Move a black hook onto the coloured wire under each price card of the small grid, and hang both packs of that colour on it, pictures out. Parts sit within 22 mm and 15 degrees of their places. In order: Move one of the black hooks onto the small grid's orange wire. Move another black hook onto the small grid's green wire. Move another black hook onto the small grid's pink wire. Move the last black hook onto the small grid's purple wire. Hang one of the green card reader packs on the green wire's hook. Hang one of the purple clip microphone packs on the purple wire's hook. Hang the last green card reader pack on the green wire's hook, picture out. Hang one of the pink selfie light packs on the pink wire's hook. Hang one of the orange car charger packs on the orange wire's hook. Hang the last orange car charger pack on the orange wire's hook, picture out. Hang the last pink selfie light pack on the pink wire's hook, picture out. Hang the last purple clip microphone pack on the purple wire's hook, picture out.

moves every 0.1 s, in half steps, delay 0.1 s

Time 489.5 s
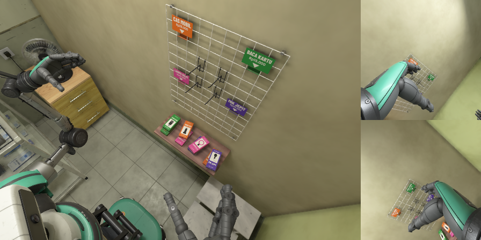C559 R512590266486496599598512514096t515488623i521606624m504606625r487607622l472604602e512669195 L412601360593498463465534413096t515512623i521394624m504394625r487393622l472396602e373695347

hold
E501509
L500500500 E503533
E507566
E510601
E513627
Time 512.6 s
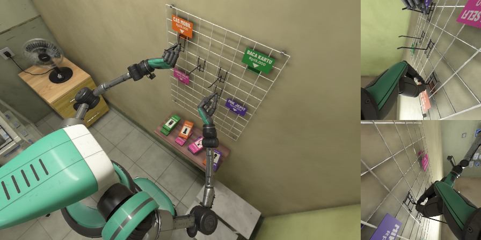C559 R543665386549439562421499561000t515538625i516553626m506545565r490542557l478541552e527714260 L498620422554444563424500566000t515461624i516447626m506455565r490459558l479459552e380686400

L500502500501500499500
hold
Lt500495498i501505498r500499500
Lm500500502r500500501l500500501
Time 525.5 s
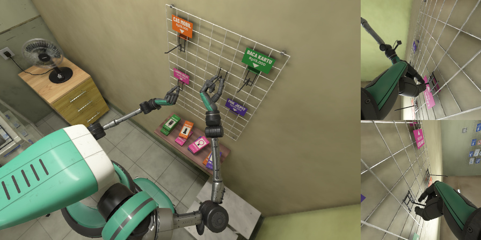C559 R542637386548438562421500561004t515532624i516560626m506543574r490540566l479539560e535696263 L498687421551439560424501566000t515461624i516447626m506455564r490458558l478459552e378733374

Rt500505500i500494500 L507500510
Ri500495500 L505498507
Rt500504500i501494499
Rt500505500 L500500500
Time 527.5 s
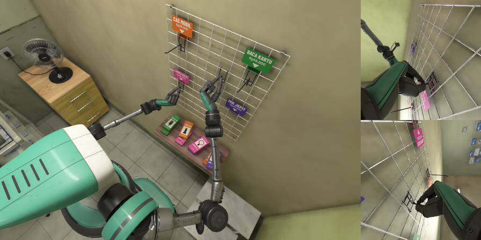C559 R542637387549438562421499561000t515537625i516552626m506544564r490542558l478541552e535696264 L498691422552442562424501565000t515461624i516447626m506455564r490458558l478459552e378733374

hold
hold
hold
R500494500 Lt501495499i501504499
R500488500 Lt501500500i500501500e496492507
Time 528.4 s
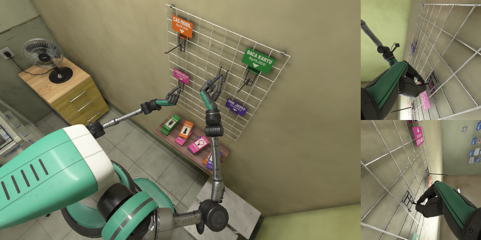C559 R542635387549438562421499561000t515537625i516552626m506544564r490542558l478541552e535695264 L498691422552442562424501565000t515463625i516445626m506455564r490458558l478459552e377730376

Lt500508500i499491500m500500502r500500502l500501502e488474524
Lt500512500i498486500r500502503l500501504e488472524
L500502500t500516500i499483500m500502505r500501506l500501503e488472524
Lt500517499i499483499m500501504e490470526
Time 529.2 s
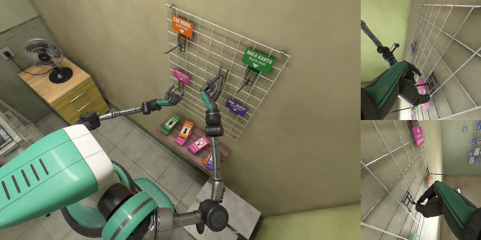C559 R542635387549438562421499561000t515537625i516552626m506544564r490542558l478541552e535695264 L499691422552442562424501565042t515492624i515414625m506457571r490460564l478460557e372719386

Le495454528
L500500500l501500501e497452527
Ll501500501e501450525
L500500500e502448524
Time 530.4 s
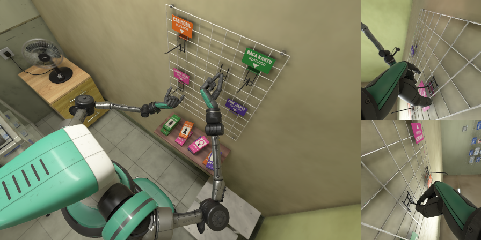C559 R542632387549438562421499561000t515537625i516552626m506544564r490542558l478541552e535694264 L496696420553442562424500565052t515499625i515408626m506457574r490460566l479461560e371698397

R498498496 L442554427488498510500
R492500488 L435546420478496518500e433496481
R484502477 L438538420465494520500e437490483
R475510463 L445532430450492513500e453496483
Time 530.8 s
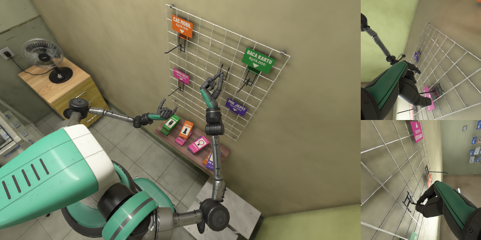C559 R542631386549438562421499561000t515537625i516552626m506544564r490542558l478541552e535694264 L487707408555449566424500564052t515499625i515408626m506457574r490460566l479461560e360701393

R483534457 L460530446438492505500e473508485
R507560460 L479522470433490493500e497516492
R531584469 L494516489433486481500
R541594473 L501514499434486477500
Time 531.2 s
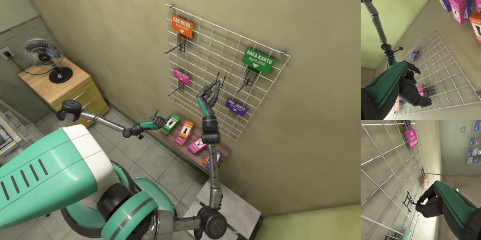C559 R539637378549438562421499561000t515538625i516552626m506544564r490542558l478541552e534701257 L477716396553484583420522555052t515499625i515408626m506457574r490460566l479461560e354701391

R541596473e495504444 L501514501434486477500
R539594473 L499512501434486477500
R537592472 L499512501434486477500
R537592472 L499512501434486477500
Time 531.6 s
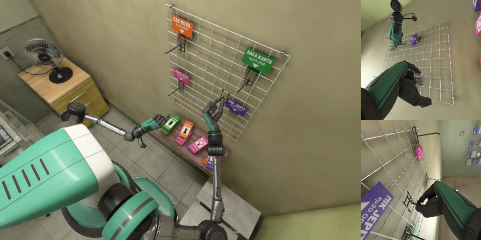C559 R547657372548438562421499561000t515538625i516552626m506544564r490542558l478541552e533702245 L477720396545517588422556529052t515499625i515408626m506457574r490460566l479461560e357707390

R539594473 L499512504434484477500
R539592473499500501500 L499514504434484477500
R536586476 L499514504437482477500e514512497
R533574482 L499516504440476474500e521518495
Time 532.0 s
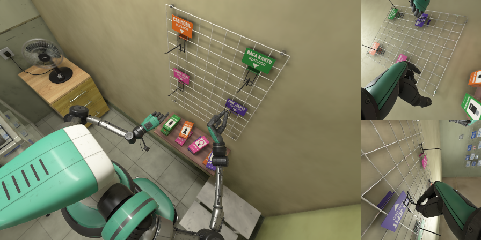C559 R554676367548438562421499561000t515538625i516552626m506544564r490542558l478541552e531704239 L476724396542549576432573490052t515499625i515408626m506457574r490460566l479461560e360710389

R527554492 L497518506442468474500
R521530503 L497524506447462475500
R515510511 L499524504451456476500
Rt501509497i501492497r500501499 L500524503457450476500
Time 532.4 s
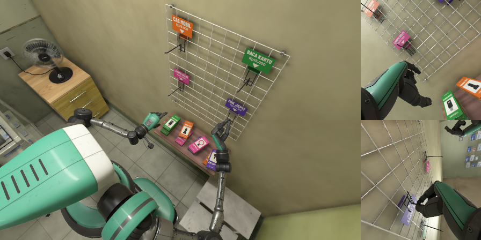C559 R560688364548439562421499561000t515538625i516552626m506544564r490542558l478541552e530706239 L476729397539570560453571448052t515499625i515408626m506457574r490460566l479461560e365716387

L500524503460446479500e568572451
L500524503461444480500e568586424
L502526507461444480500e569582414
L503530511462442479500
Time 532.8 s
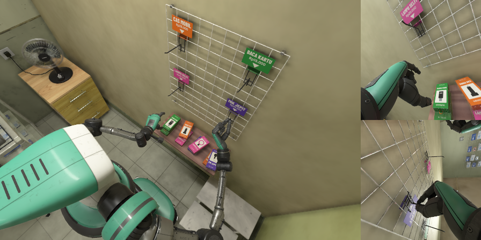C559 R561688366549439562421499561000t515538624i516553626m506544564r490543557l478541552e530706240 L476734397532581550489555417052t515499625i515408626m506457574r490460566l479461560e378730377

L509536519465440479500
L517542529468440479500
L524550539471440478500
L533554547475438477500
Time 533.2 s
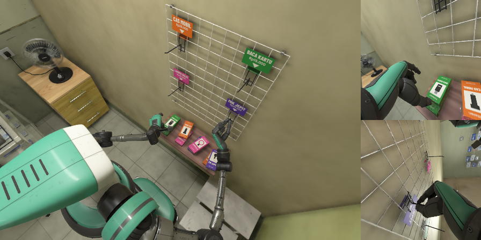C559 R561688365549439562421499561000t515538624i516553626m506544564r490543557l478541552e530706240 L477742400527588540532531410052t515499625i515408626m506457574r490460566l479461560e392739364

L537556554477440478500e585486473
L540556554481446479500e581476483
L533548547485456484500e568472492
L522532532491470489500e547476500
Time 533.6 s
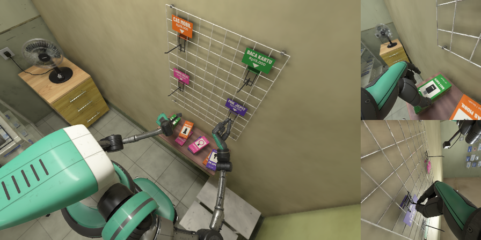C559 R561688365549439562421499561000t515538624i516553626m506544564r490543557l478541552e530706240 L484754410525590535570509429052t515499625i515408626m506457574r490460566l479461560e409737357

L512516519495482493500e524482506
hold
hold
hold
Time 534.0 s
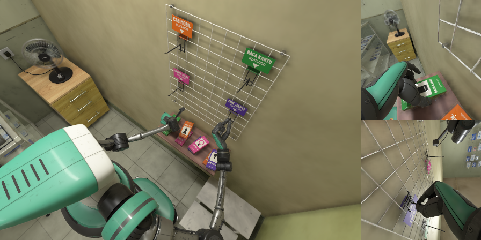C559 R561688365549439562421499561000t515538624i516553626m506544564r490543557l478541552e530706240 L487759415525590535580501440052t515499625i515408626m506457574r490460566l479461560e416733358

hold
hold
Lt500501500i501498500m500500504
Lt500505500i503494500m499496520
Lt500510499i506489499m498476541
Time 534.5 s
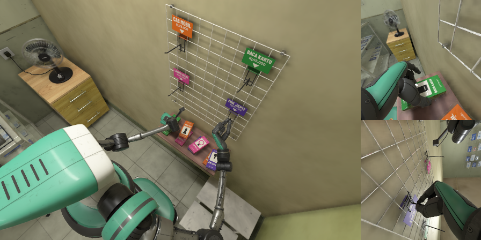C559 R561688365549439562421499561000t515538624i516553626m506544564r490543557l478541552e530706240 L487759415525590535580501440052t515499625i515407626m506457575r490460566l479461560e416733358

Lt501511499i506492500m499453544
Lt501508499i506493499m501443529
Lm502467510
Lm501480500
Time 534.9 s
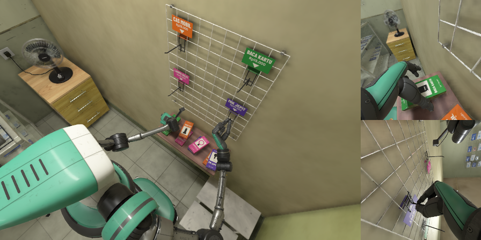C559 R561688365549439562421499561000t515538624i516553626m506544564r490543557l478541552e530706240 L487759415525590535580501440096t515511623i523396625m505405626r490460566l479461560e416733358

hold
hold
R500500503500496500500 L503504503499500501500t499493501i500505501m500503500
R500498506501490501500 L507512507t499490501i500510501m500510500e506492511
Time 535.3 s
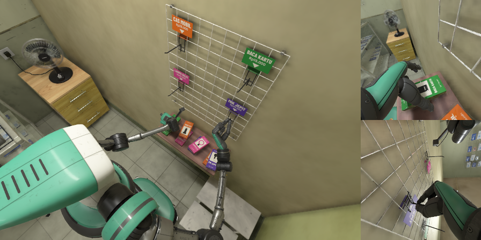C559 R561688365549439562421499561000t515538624i516553626m506544564r490543557l478541552e530706240 L487759415525590535580501440096t516512623i524395624m506394625r490460566l479461560e416733358

R502498510501490501500 L515522511499502501500i500507501m500513500e510488512
R505500513501492501500 L516532515497502503500t500494500i500505500m500505500e510486512
R505498510 L513536515t500496500i500504500m500504500e513488507
L510534512t500494501i500503500r500500499l500500499e510490504
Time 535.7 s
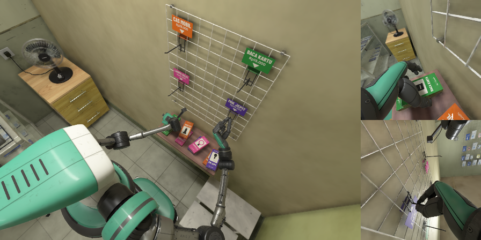C559 R561688368545438565417498556000t515538624i516553626m506544564r490543557l478541552e531705243 L490764417524591533579502439081t515501624i524405626m506405625r490460566l479461560e418731360

L507526510t500499500r499500500e507494504
L505518507i500501500e503494506
R499500499 Lr500500501e500496506
Ll501500500
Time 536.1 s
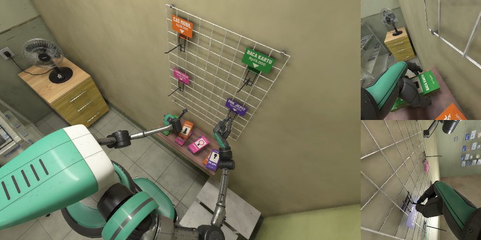C559 R561688368545439565417498555000t515538624i516553626m506544564r490543557l478541552e531705244 L491770419523591533579502439077t515499624i524407626m506407625r490460566l478461559e419729361

hold
hold
R500502497
R500502497497500500500
R500502497
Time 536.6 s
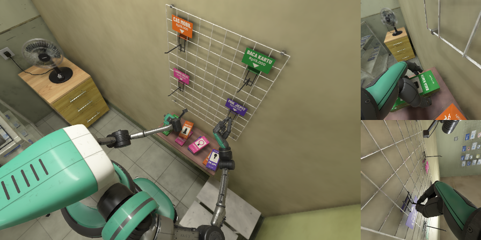C559 R561688368545439565417498555000t515538624i516553626m506544564r490543557l478541552e531705243 L491769419524591533579502439077t515499624i524407626m506407625r490460566l479461559e419729361

hold
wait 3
Lt500494500i500504500m500505500
hold
Lt500494500i500504500m500505500
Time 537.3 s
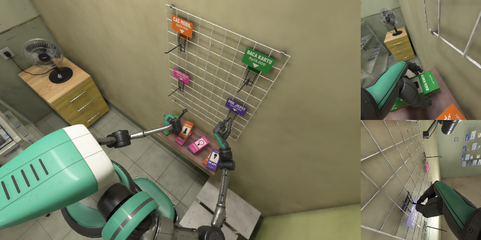C559 R561689367545439566417498556000t515538624i516553626m506544564r490543557l478541552e531705243 L491770419524591533579502439075t515498624i524408626m506408625r490460566l479461559e419729361

Lt500495500i500504500m500505500
Lt500495500i500504500m500505500
Lt500495500i500504500m500505500
Lt500500501i500504500m501500500
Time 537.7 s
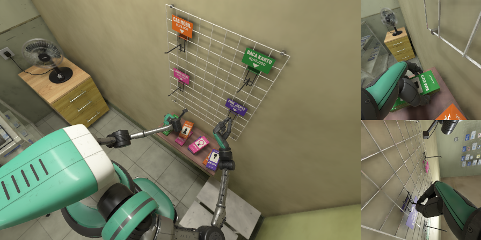C559 R561689367545439566417498556000t515538624i516553626m506544564r490543557l478541552e531705243 L491769419524591533579502439062t515491624i524414626m506415625r490460566l479461559e419729361

Lt500499500i500499500
Lt500494500i500501500m500502500r500500499
Lt500489500i500503500m500505500r500500497l500499498
Lt500487499i499506500m500507499l500500497
Lr500500497
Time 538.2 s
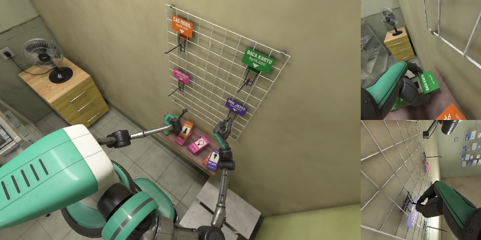C559 R561689367545439566417498556000t515538624i516553626m506544564r490543557l478541552e531705243 L491769419524591533579501439060t515490625i524415626m506415625r490460565l479461558e419729361

Li499506500r500500497l501500498
Lr500500497l501499498
Lr500500497l501499498
hold
Lr500500497l500500498
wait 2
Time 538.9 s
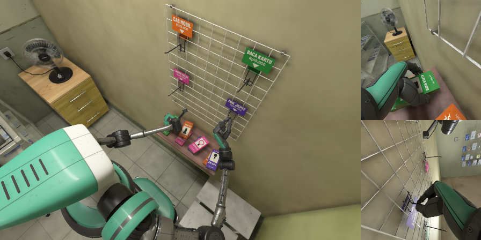C559 R561689367545439566417498556000t515538624i516553626m506544564r490543557l478541552e531705243 L491769419524591533579502439059t515489624i523415626m507416625r490460559l479460553e419729361

R500496503503500500500 Lr499499498l500499498
R500496503506500500500
R500496503 L500500500
Lr500498499l500499499
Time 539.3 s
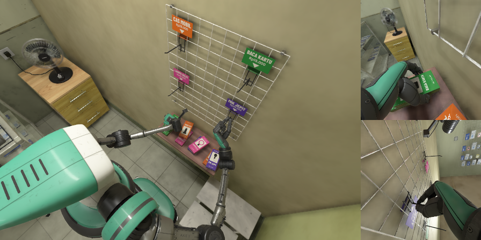C559 R562688368545438564417497555000t515538624i516553626m506544564r490543557l478541552e531705244 L491769419524591533579502439059t515489624i523415626m507416625r490459557l479459551e419729361

hold
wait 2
R502500504
R505500510
R508498512
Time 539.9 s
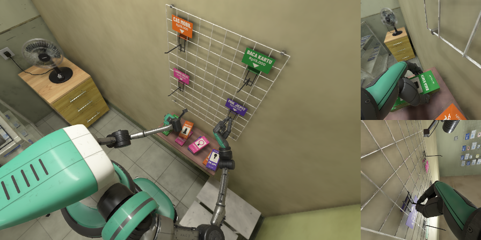C559 R562688368545438564417497556000t515538624i516553626m506544564r490543557l478541552e531706244 L491769419524591533579502439059t515489624i523415626m507416625r490457556l478458551e419729361

R507498510
R506498505
hold
R500500500497500500500
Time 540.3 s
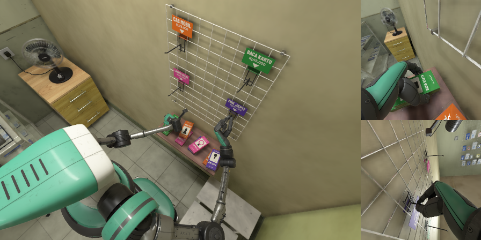C559 R563688370545438564417497555000t515538624i516553626m506544564r490543557l478541552e531706247 L491770419524591533579502439059t515489624i523415626m507416625r490457556l478458551e419729361

hold
hold
Rt502509497i501492498
hold
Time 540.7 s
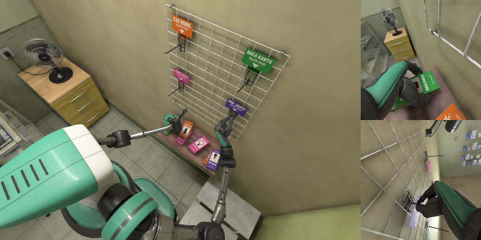C559 R563688370545439565417498555000t515538624i516553626m506544564r490543557l478541552e531706246 L491769419524591533579502439059t515489624i523415626m507416625r490457556l478458551e419729361

hold
R499502499499500501500
R499506499496500504500
R499510499495500506500
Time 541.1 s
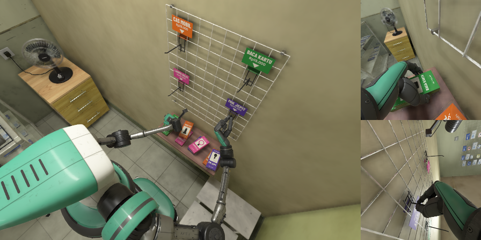C559 R563688370545439565417497555000t515539624i516553626m506544564r490543557l478541552e531706246 L491770419524591533579502439059t515489624i523415626m507416625r490457556l478458551e419729361

R499512499
R500512500500500500500
R501510501503500497500
hold
